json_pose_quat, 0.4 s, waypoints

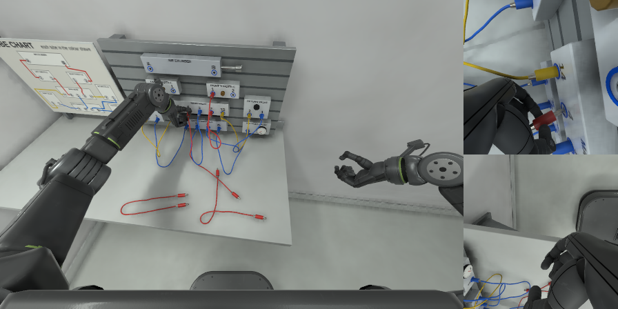R 427 -304 200, 66 74 -15, -20 -2 -98, 15, tips 14 20 91, 14 58 92, 5 37 62, -9 34 55, -18 33 50. L 701 167 145, 47 -77 -43, 2 -48 88, 3, tips 15 -28 90, 15 -48 91, 6 -38 53, -9 -36 47, -18 -35 43. Base. Head 0 52. Camera 129 -1 613, 62 0 -78, 0 -100 0
{"right": {"position": [0.427, -0.304, 0.200], "rotation": [0.624, -0.689, 0.315, -0.191], "gripper": 0.015, "thumb": [0.014, 0.020, 0.091], "index": [0.014, 0.058, 0.092], "middle": [0.005, 0.037, 0.062], "ring": [-0.009, 0.034, 0.055], "little": [-0.018, 0.033, 0.050]}, "left": {"position": [0.701, 0.167, 0.145], "rotation": [0.491, 0.837, 0.130, 0.204], "gripper": 0.003, "thumb": [0.015, -0.028, 0.090], "index": [0.015, -0.048, 0.091], "middle": [0.006, -0.038, 0.053], "ring": [-0.009, -0.036, 0.047], "little": [-0.018, -0.035, 0.043]}, "base": [0.000, 0.000, 0.000], "head": [-0.001, 0.900]}

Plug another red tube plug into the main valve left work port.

{"right": {"index": [0.015, 0.058, 0.092], "middle": [0.005, 0.036, 0.062], "ring": [-0.009, 0.034, 0.056]}, "left": {"position": [0.706, 0.168, 0.146], "gripper": 0.000, "thumb": [0.015, -0.035, 0.087], "index": [0.016, -0.042, 0.088]}, "head": [-0.002, 0.897]}
